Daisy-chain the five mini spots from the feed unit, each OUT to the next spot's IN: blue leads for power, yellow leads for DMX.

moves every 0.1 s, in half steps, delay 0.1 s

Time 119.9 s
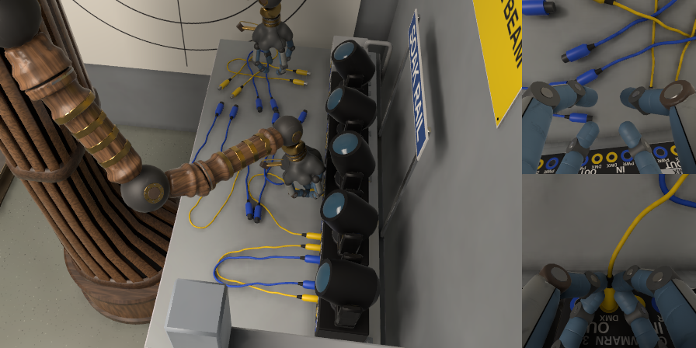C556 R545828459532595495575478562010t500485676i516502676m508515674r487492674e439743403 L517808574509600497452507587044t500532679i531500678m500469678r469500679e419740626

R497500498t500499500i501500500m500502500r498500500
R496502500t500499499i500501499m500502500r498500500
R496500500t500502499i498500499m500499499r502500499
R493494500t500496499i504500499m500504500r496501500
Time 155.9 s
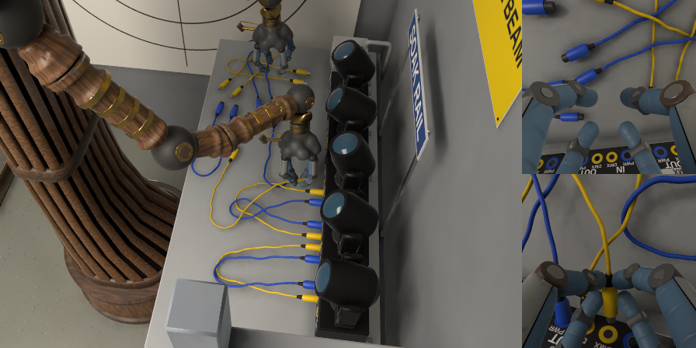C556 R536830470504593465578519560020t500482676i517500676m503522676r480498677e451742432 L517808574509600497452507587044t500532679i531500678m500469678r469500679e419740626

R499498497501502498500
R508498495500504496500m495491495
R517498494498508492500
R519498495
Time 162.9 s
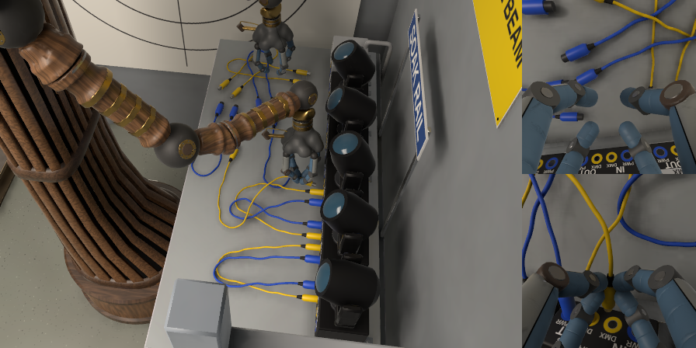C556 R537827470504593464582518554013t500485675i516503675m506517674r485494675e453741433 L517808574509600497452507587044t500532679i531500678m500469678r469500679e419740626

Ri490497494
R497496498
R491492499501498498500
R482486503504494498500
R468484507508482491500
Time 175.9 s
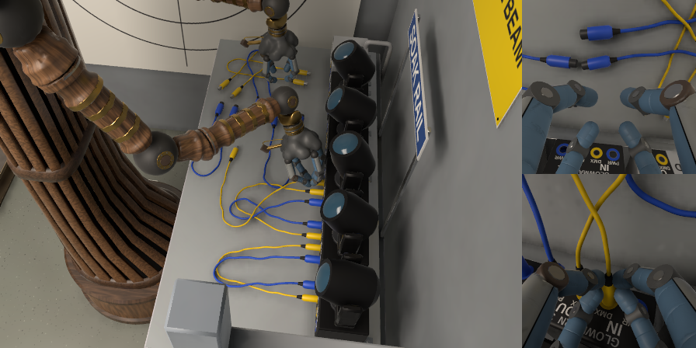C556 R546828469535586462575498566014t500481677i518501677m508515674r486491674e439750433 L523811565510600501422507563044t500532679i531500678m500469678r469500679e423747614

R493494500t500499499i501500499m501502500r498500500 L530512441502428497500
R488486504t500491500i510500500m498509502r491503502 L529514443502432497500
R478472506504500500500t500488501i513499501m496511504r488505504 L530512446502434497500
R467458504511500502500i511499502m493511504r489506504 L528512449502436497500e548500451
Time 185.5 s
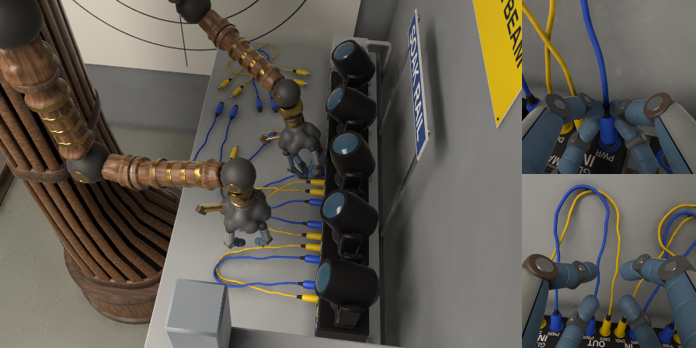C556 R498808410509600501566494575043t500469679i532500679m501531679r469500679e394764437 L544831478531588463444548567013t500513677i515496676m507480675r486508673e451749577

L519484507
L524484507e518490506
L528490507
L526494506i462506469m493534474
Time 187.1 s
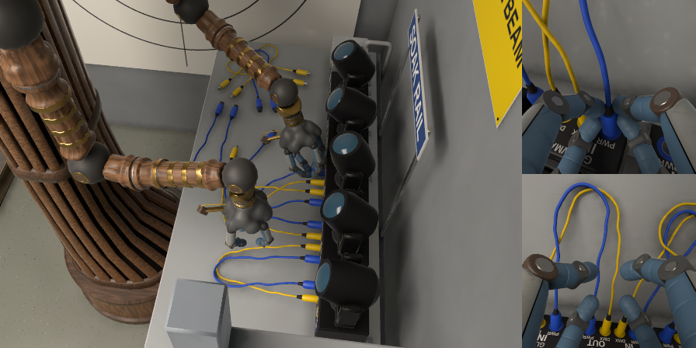C556 R499808410509600500566494575043t500469679i532500679m501531679r469500679e395764437 L546829478535586463445551566023t500521678i519499677m505479676r481509676e449751578

L491490504t500509501i512501502m495490502r488491502
L485482505t500507500i508500500r491493500
L477470507504500500500t500504500i504499500m498494500
L470458508512498503500t500500499i500499500m500499500r499499500
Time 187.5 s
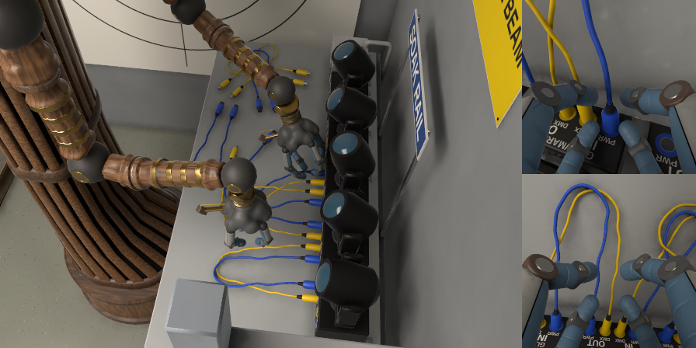C556 R498808410509600501566494575043t500469679i532500679m501531679r469500679e395764437 L544826479536586463445551566044t500532679i532501679m500469679r469500679e447752578

L463450508519492507500t500499500e515492498
L456450511526484511500m500501500
L452464530526470515500
L449480551521456519500
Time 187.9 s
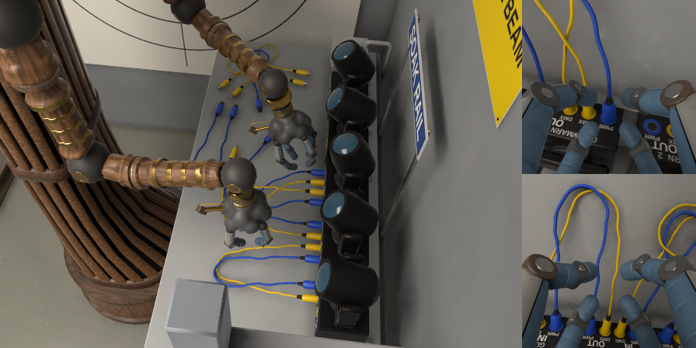C556 R498808410509600500566494575043t500469679i532500679m501531679r469500679e395764437 L535816482533592480437537568044t500532679i532500679m500468679r468500679e447751578

L448494572517444522500
L446502582513436524500e474514485
L448506588510432522500e465516488
L450508589508432518500
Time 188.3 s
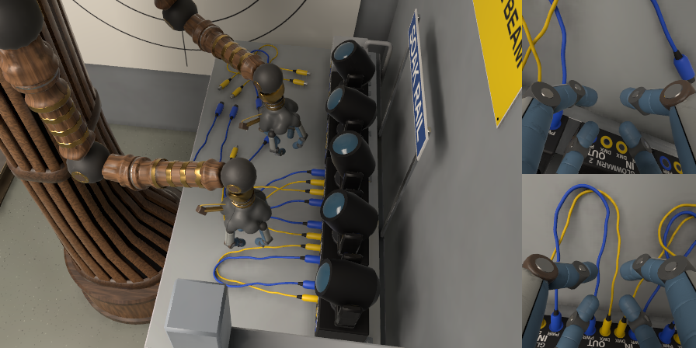C556 R498808410509600501566494575043t500469679i532500679m501531679r469500679e395764437 L524816498521598501409519536044t500531679i532500679m500468679r468500679e440755574

L451508587503432514500
L451510582502436508500
L460508563502452504500
L472504539503468502500
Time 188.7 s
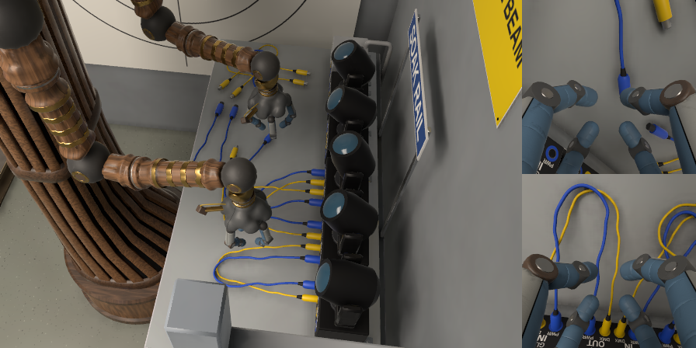C556 R498808410509600501566494575043t500469679i532500679m501531679r469500679e395764437 L514818516510599509401510490044t500531679i532500679m500468679r468500679e423761569

L485502521503484502500
hold
hold
hold
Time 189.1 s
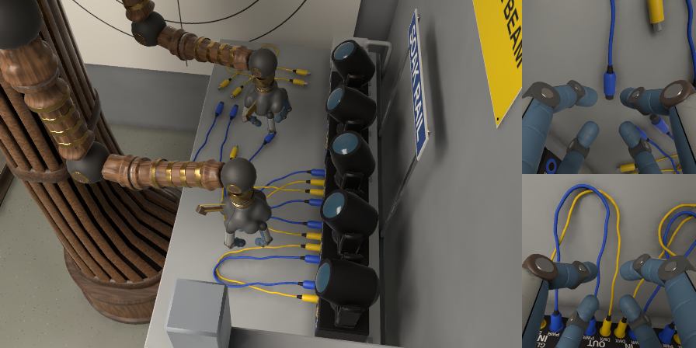C556 R498808410509600501566494575043t500469679i532500679m501531679r469500679e395764437 L511818520508599511403510480044t500531679i532500679m500468679r468500679e417762565

hold
hold
L496500502
L495500504
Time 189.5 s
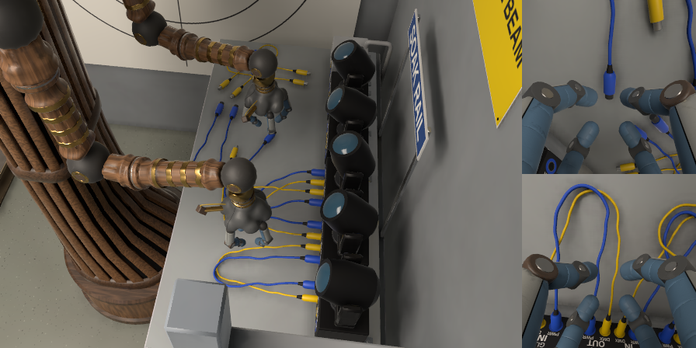C556 R498808410509600500566494575043t500469679i532500679m501531679r469500679e395764437 L511818520508599511403510480044t500531679i532500679m500468679r468500679e417762565

hold
hold
hold
L497516501497500501500e505498508
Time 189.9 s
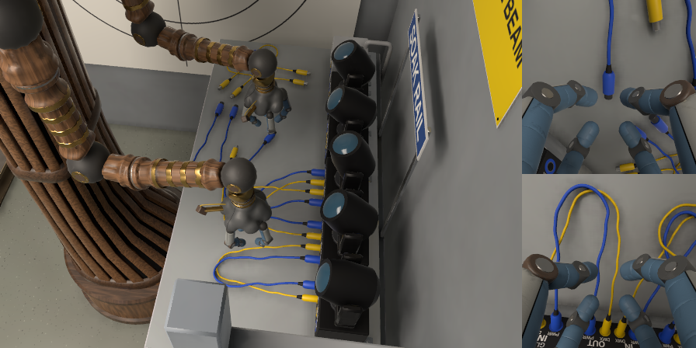C556 R498808410509600501566494575043t500469679i532500679m501531679r469500679e395764437 L511818520508599511403510480044t500531679i532500679m500468679r468500679e416763564

L496536500493500503500
L496554502489500507500
L496568500485502510500
L497568501489502507500
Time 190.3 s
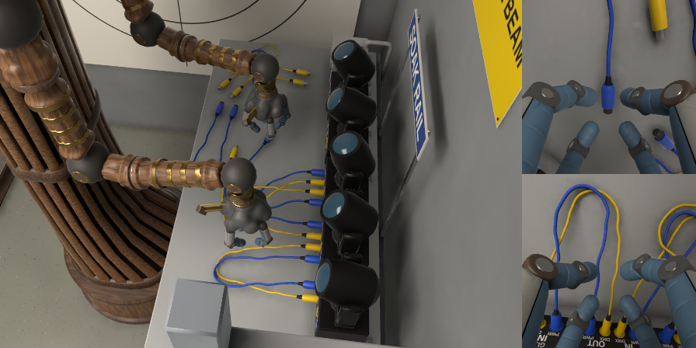C556 R498808410509600501566494575043t500469679i532500679m501531679r469500679e395764437 L511828520503600505402504480044t500531679i532500679m500468679r468500679e416763564

L497560501491500504500
L496546502495500501500
L497532501t500497500i497500500m500504500r503500500
L497520501t500495500i495500500m500505500r505500500
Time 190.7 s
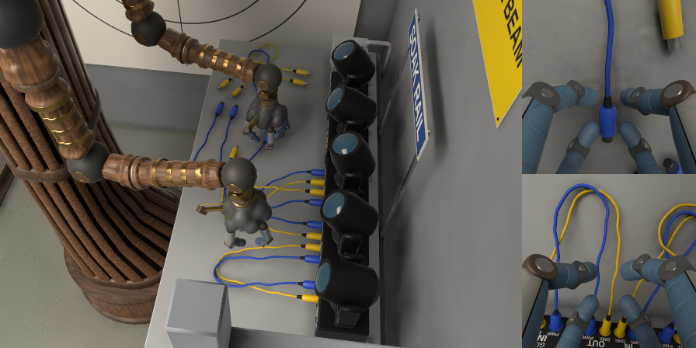C556 R498808410509600500566494575043t500469679i532500679m501531679r469500679e395764437 L510840520500600500402500480044t500531679i532500679m500468679r468500679e416762565

L497510501t500495500i494500500m500506500r506500500
L497504501t500495500i494500500m500506500r506500500
Lt500495500i494500499m500501499r500500499
Lt500495500i494500500
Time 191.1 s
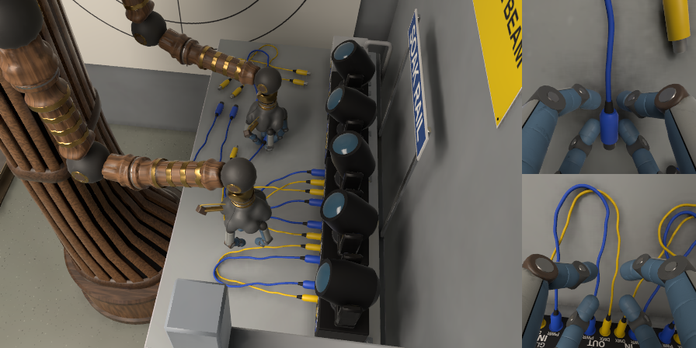C556 R498808410509600500566494575043t500469679i532500679m501531679r469500679e395764437 L510843520500600500402500480033t500525679i525500679m501473680r473501680e416762565

Lt500495500i494500500r499499499
Lt500495500i495500500
Lt500495500i494500500
Lt500495500i494500500
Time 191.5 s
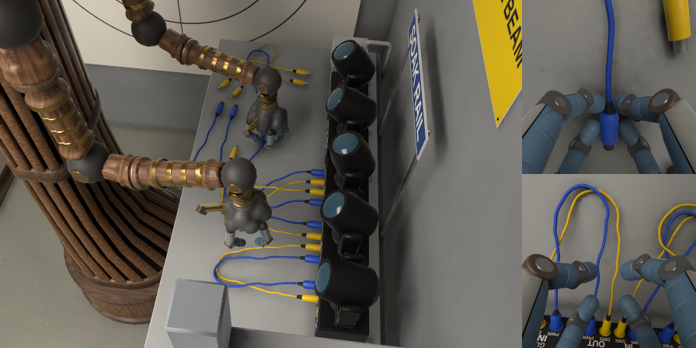C556 R498808410509600500566494575043t500469679i532500679m501531679r469500679e395764437 L510843519500600500402500480028t500519679i519500679m501472679r471501679e416762565

Lt500498499i497500498m499503499r503499499
Lt500495497i492501495m500509496r509500496
Lt500492494i487501491m500514493r514500493
Lt500491495i485501492m500515493r515500493
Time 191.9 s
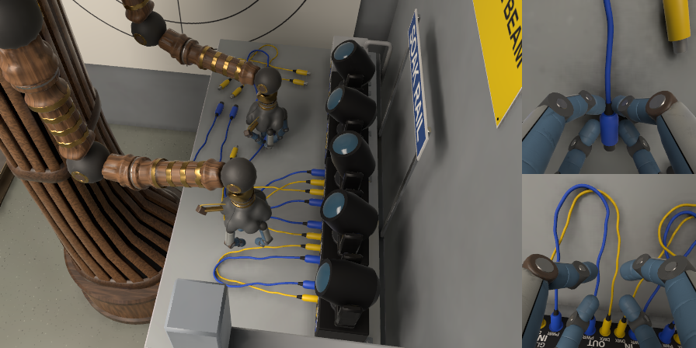C556 R498808410509600500566494575043t500469679i532500679m501531679r469500679e395764437 L510843519500600500402500480024t500517679i517499679m501474678r473501678e416762565

Lt500491495i485501492r514499494
hold
hold
L497490501
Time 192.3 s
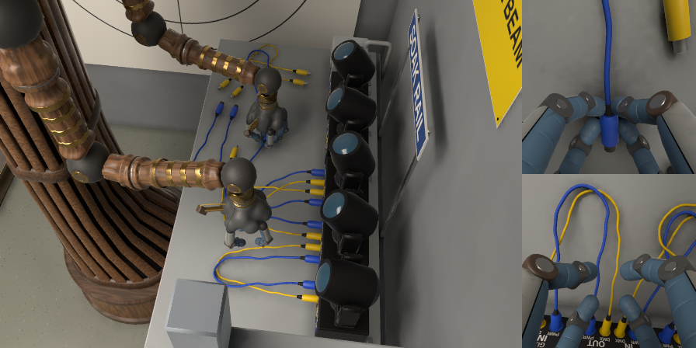C556 R498808410509600500566494575043t500469679i532500679m501531679r469500679e395764437 L510843519500600500402500480021t500516678i516498678m502476677r475502678e416762565

L497478501500502500500e509498512
L501460498500506500500
L509446493500514500500
L522438478501532498500
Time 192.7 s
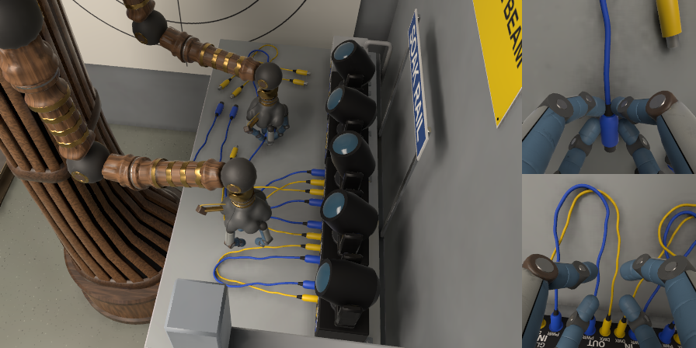C556 R498808410509600501566494575043t500469679i532500679m501531679r469500679e395764437 L511836519501600500401501484021t500516678i516498678m502476677r475502678e417762566

L536436468504550498500
L544442461504562498500
L550452455502568497500e609458537
L551472454500570496500e601454525
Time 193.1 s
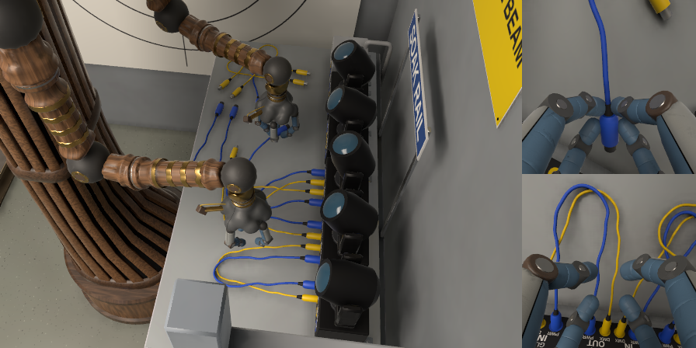C556 R498808410509600500566494575043t500469679i532500679m501531679r469500679e395764437 L520823511503600502403503523021t500516678i516498678m502476677r475502678e434757575

L550492455500570496500e591456512
L549514457499566495500e578460502
L546528462499558495500e565464492
L540530475498540496500e548470486
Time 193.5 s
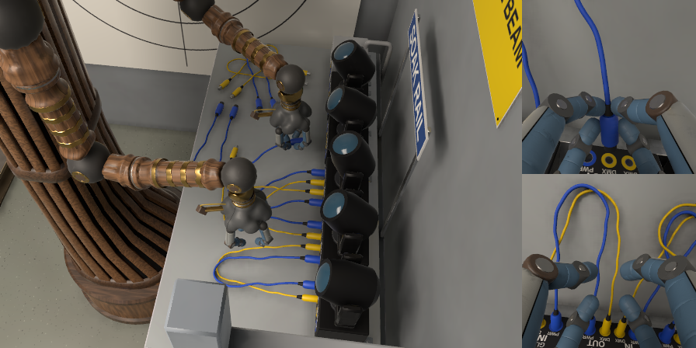C556 R498808410509600500566494575043t500469679i532500679m501531679r469500679e395764437 L531824501507600501427505568021t500516678i516498678m502476677r475502678e454748578

L534528485498522496500e534480485
L522522494
L512512500498502499500
hold
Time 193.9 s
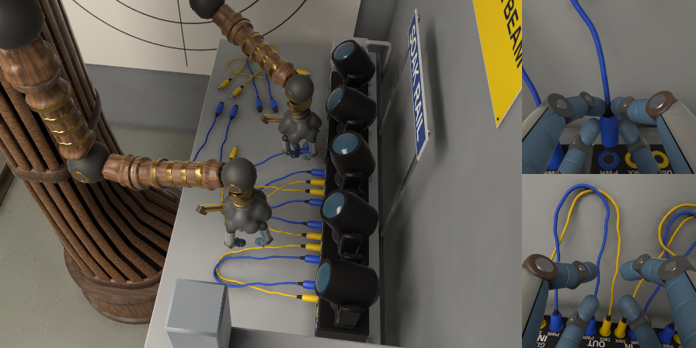C556 R498808410509600500566494575043t500469679i532500679m501531679r469500679e394764437 L538829498509600499438506578021t500516678i516498678m502476677r475502678e462743575

L499500502
hold
hold
hold
hold
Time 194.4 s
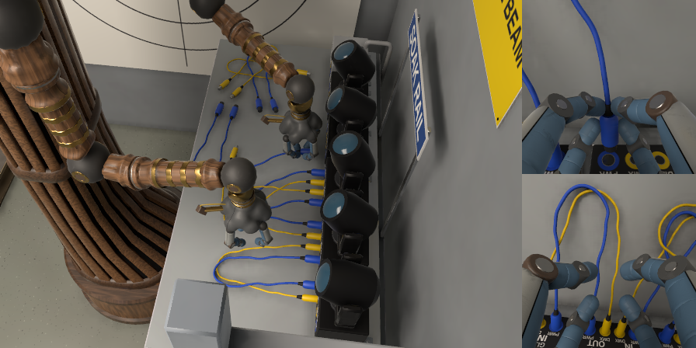C556 R498808410509600500566494575043t500469679i532500679m501531679r469500679e394764437 L539830498509600499438506578021t500516678i516498678m502476677r475502678e462743575

L500498500
hold
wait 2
L507500500499502497500
L515500498
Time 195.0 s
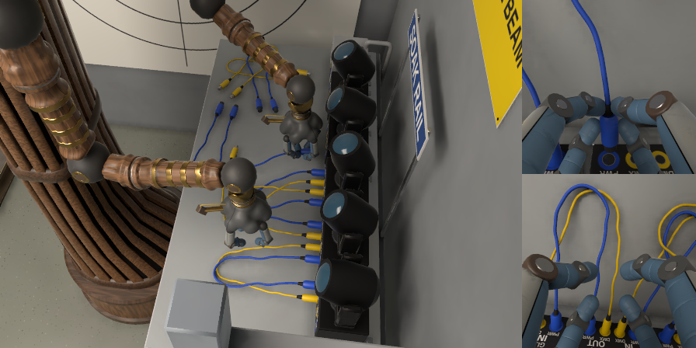C556 R498808410509600500566494575043t500469679i532500679m501531679r469500679e394764437 L539830498509600499438507578021t500516678i516498678m502476677r475502678e462743575

L518500497499502497500
L516498496500502496500
L513498498
L511498502498500499500
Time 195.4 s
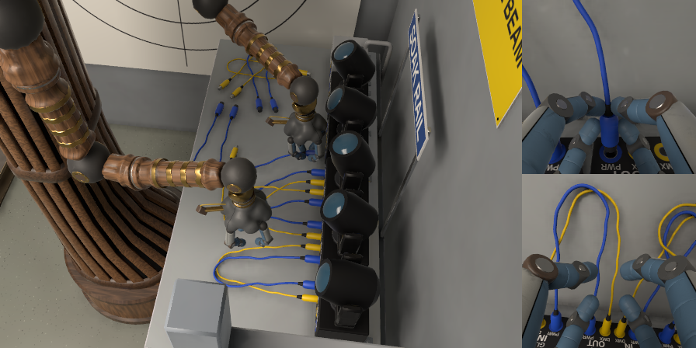C556 R498808410509600500566494575043t500469679i532500679m501531679r469500679e394764437 L543830497511599499439508579021t500516678i516498678m502476677r475502678e465742573

L509498501
L507498500
L507498500
L505498499
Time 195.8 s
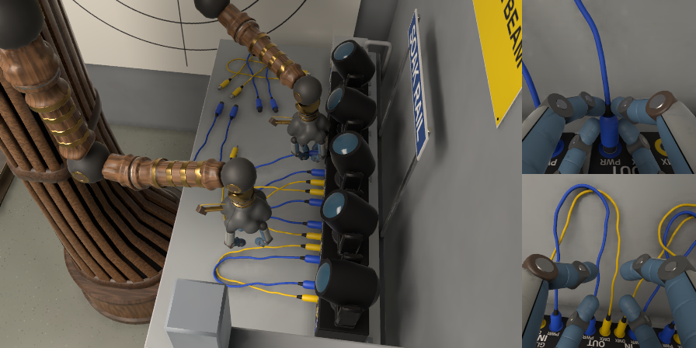C556 R498808410509600500566494575043t500469679i532500679m501531679r469500679e394764437 L546830497511599498439508579021t500516678i516498678m502476677r476503677e466741572

hold
hold
L501498503501500491500t500488494i481502489m498516492r516497492
L501498503499500483500t500478486i468502477m498530481r530497481
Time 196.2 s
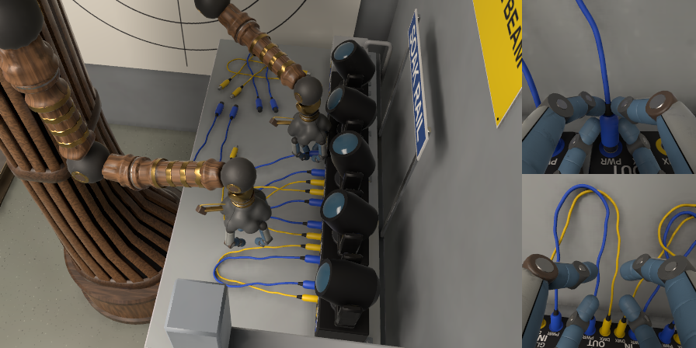C556 R498808410509600500566494575043t500469679i532500679m501531679r469500679e394764437 L546830497512599498439509579020t500516678i516498678m502477677r476503677e466740572

L501498503498500480500t500470478i457502464m498542469r541497469
L501496503498500480500t500470477i456502463m497542468r541496469
L502492504498500480500t500471478r535493473
L507490504497500482500t500472479m493537471
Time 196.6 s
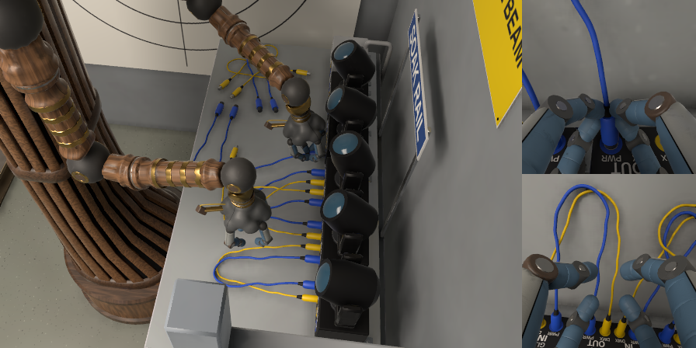C556 R498808410509600501566494575043t500469679i532500679m501531679r469500679e394764437 L546830497525597497441518579012t500513676i514495677m507482675r485508672e460745575

L511488504m493537472r531492476
L516484505
L517486503
L523488504e521486501
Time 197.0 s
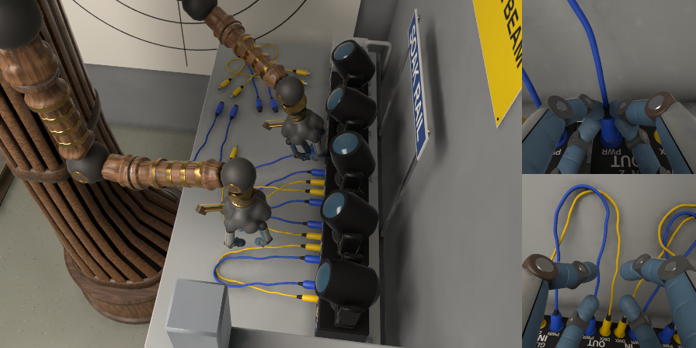C556 R498808410509600501566494575043t500469679i532500679m501531679r469500679e395764437 L546829497530595495442522579012t500513676i514495677m507482675r486509672e456746577

L527486505
L530486504
L532490505
L534490506
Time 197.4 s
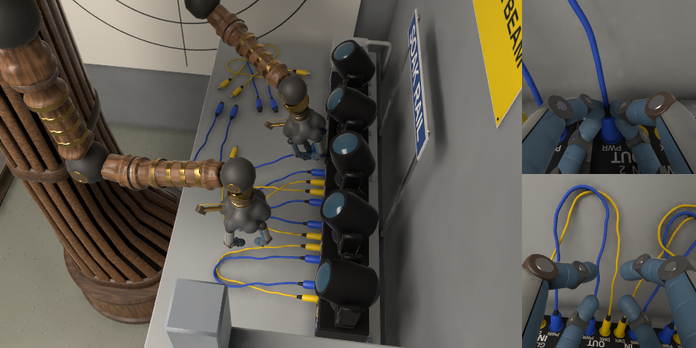C556 R498808410509600500566494575043t500469679i532500679m501531679r469500679e395764437 L548828497529596496442521579010t500514676i514496677m508484674r487510672e459745576

L528490503
L528490503500498493500
hold
hold
L517494503t500474481i461503469m495530477r527494479
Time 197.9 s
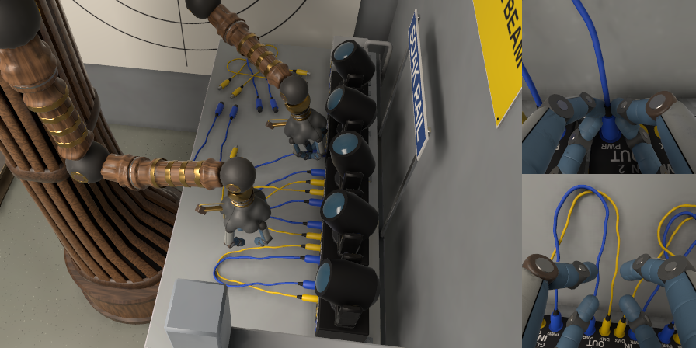C556 R498808410509600500566494575043t500469679i532500679m501531679r469500679e395764437 L548828497529596496442521579010t500515677i514497677m509485673r487511672e460744576

L507494504t500487491i479502485m496516490r514495491
L501496503t500504500i502503498m496497502r496496503
L496498502t500510502i511503501m496490505r488496506
Lt500511502i512503502m495489506r488495506
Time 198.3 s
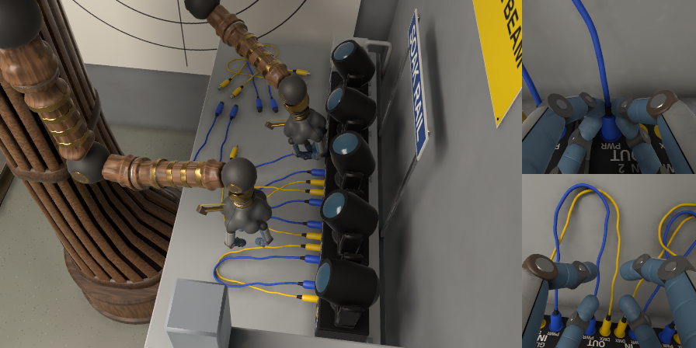C556 R498808410509600500566494575043t500469679i532500679m501531679r469500679e395764437 L548828497530595496443522579012t500516677i515498677m509484674r486511672e458745577

L495498501t500510503i511502503m494489506r489495506
L492492502t500509501i510500502m492488503r489491503
L487482502t500507500i507500501m495492500r491493501
L480468502i505500500m498495499
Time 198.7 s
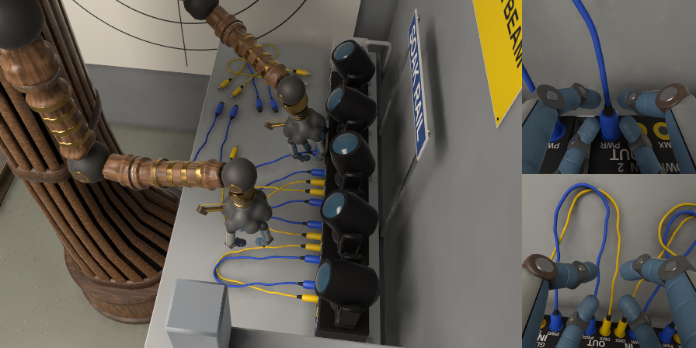C556 R498808410509600501566494575043t500469679i532500679m501531679r469500679e395764437 L548828497531595496442523579038t500529680i528500679m502472680r473504680e457746577

L471458506501498498500t500498500i498500500m501503499r502499500
L456452507499494497500r503500500e474512517
L443454506500488500500
L430468507500472504500
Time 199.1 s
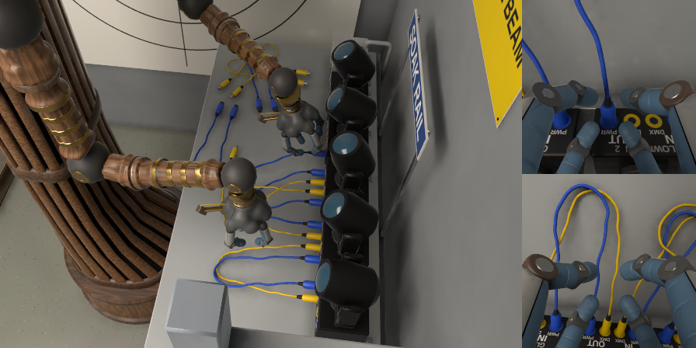C556 R498808410509600501566494575043t500469679i532500679m501531679r469500679e394764437 L541819498533594496441524577041t500530679i530500679m500470679r469500680e451749581

L420484506499456509500
L411496505499444513500
L406504505500438516500e445528456
L404508505497434517500e436528455
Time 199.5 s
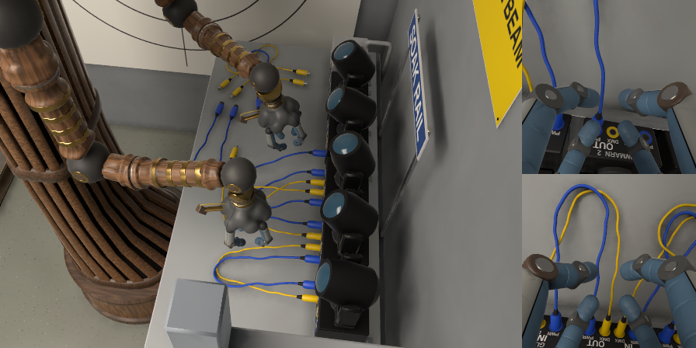C556 R498808410509600500566494575043t500469679i532500679m501531679r469500679e395764437 L525815499527596503420521556038t500529679i529500679m500471679r470500679e438755576

L407508508496434514500e425528451
L428506508497450510500e436520459
L450504505500468504500e455512471
L462504505501476503500
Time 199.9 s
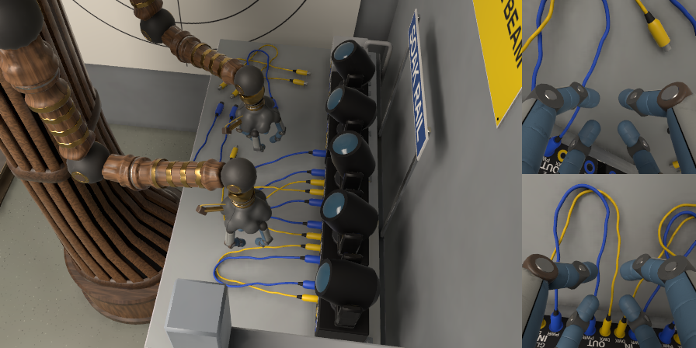C556 R498808410509600501566494575043t500469679i532500679m501531679r469500679e395764437 L506816500515599509402513514038t500529679i529500679m500471679r471500679e421762566

L464504506500478504500
L468498502499478502500e476504486
L467498501499476502500e522494541
L453504509499468502500e537490571
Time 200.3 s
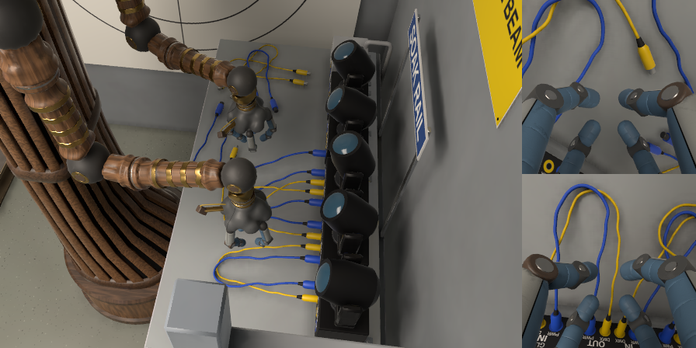C556 R498808410509600501566494575043t500469679i532500679m501531679r469500679e395764437 L499816500511599510401512497038t500529679i529500679m500471679r471500679e412763560

L439510513499460502500e522492564
L433510511498458503500e504496544
L442506507498466503500
L459504503501474503500
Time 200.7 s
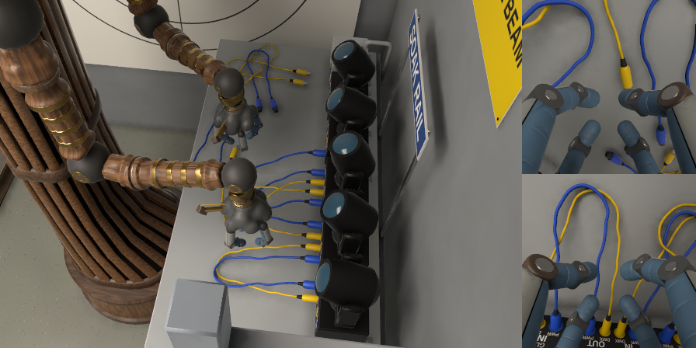C556 R498808410509600501566494575043t500469679i532500679m501531679r469500679e395764437 L487818502508599512406511469038t500529679i529500679m500471679r471500679e417762574

L478502501501486503500
hold
hold
L497498501500500500500
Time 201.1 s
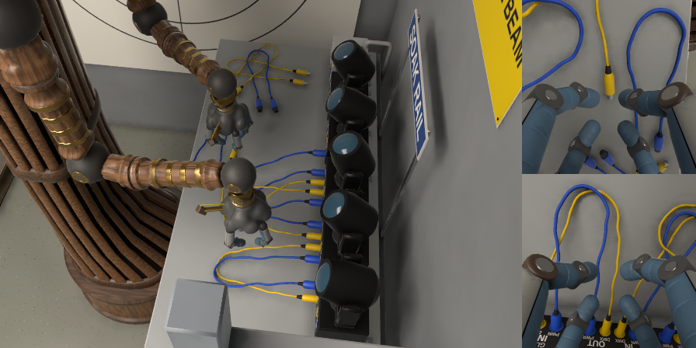C556 R498808410509600501566494575043t500469679i532500679m501531679r469500679e395764437 L482819502505599513410510458038t500529679i529500679m500471679r471500679e416761576

L496498502
hold
L499502502
L499516502496498502500
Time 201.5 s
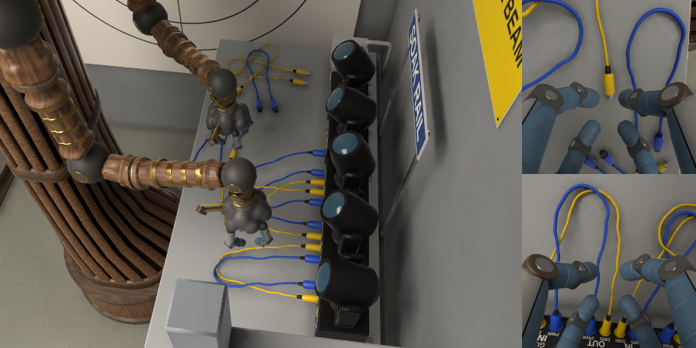C556 R498808410509600500566494575043t500469679i532500679m501531679r469500679e395764437 L482819502505599513410510458038t500529679i529500679m500471679r471500679e416761576

L499534502492496502500
L499556502486494503500
L497570501484492504500
L499568502486494503500
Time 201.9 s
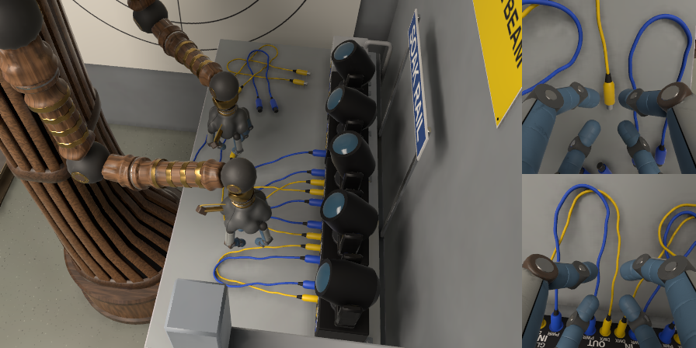C556 R498808410509600501566494575043t500469679i532500679m501531679r469500679e395764437 L482827502503600508411506455038t500529679i529500679m500471679r471500679e416761579

L497560501489496503500
L497546501e493502500
L499534502t500497500i496500500m500503500r504500500
L497522501t500498499i497500499m500503499r504500499
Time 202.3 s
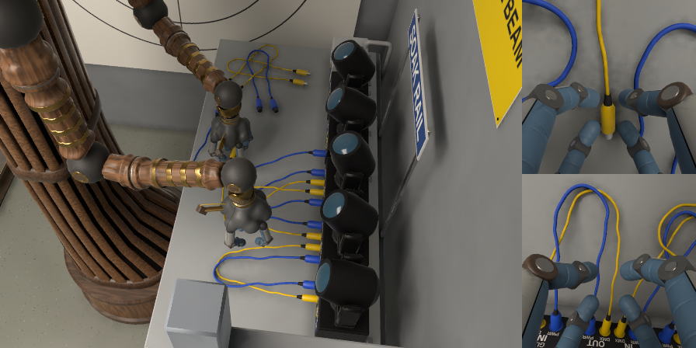C556 R498808410509600500566494575043t500469679i532500679m501531679r469500679e395764437 L482840502500600500413500451038t500529679i529500679m500471679r471500679e415761582

L498512499t500495498i492500497m500508497r508500497
Lt500495500i495500500m500505500r505500500
Lt500497501m500499501r499500501
Lt500497501i497500501r498500501
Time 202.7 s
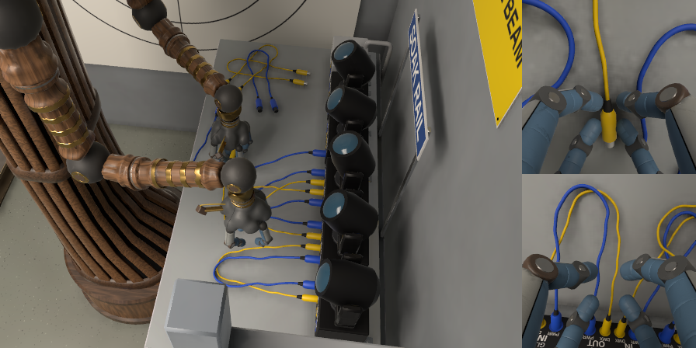C556 R498808410509600500566494575043t500469679i532500679m501531679r469500679e395764437 L482843502500600500413500451029t500524678i523500678m501476678r476500678e415761581

Lt500496500i495500500
Lt500496500i495500500
L498504503t500496500i501500500
Li502500500
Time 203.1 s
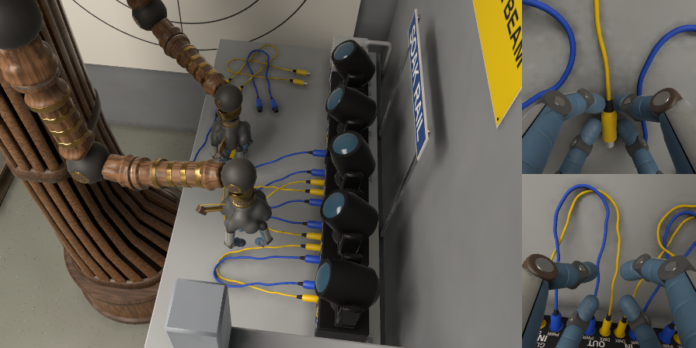C556 R498808410509600501566494575043t500469679i532500679m501531679r469500679e395764437 L482843501500600500413500451026t500520679i519500679m500474679r474500679e415761581

Lt500498498i494500497m500506497r506500497
Lt500495497i487501494m499512495r511500495
Lt500492495i483501491m499516492r515500492
L498502503500500500500i486501493m499513494r513499494
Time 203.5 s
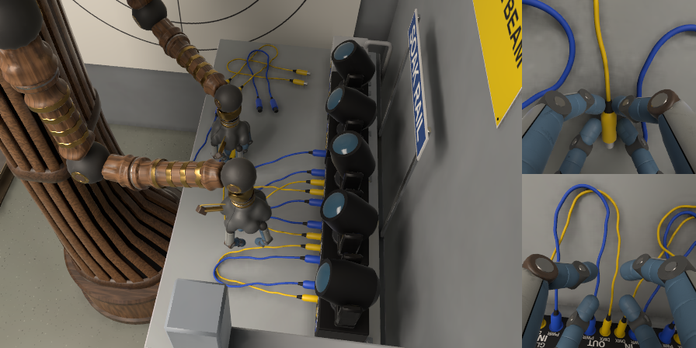C556 R498808410509600500566494575043t500469679i532500679m501531679r469500679e395764437 L482843501500600500413500451022t500518678i518500678m501476678r476501678e415761581

L498500503
L499490502r511497495
L499478502
L508456502500506500500
